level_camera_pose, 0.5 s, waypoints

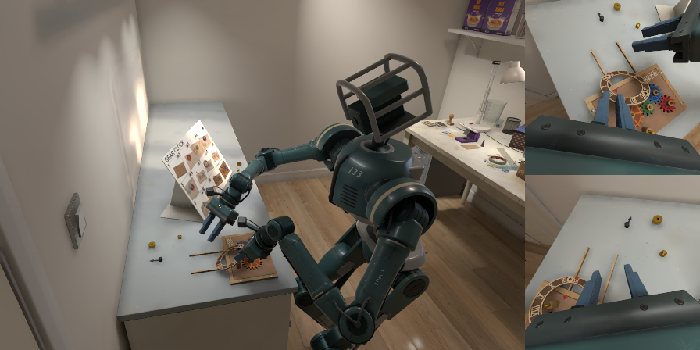R -174 765 948, -53 73 -43, -65 -3 76, 42. L -55 755 835, -56 77 31, 45 -3 89, 12. Base. Camera 836, 1 49 87, 100 -2 0
R457691487447573457435497576042 L486689459444577531545497589012 B500500500

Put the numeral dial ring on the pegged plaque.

R418694493431566472462498592042 L475692459470594515528494596034
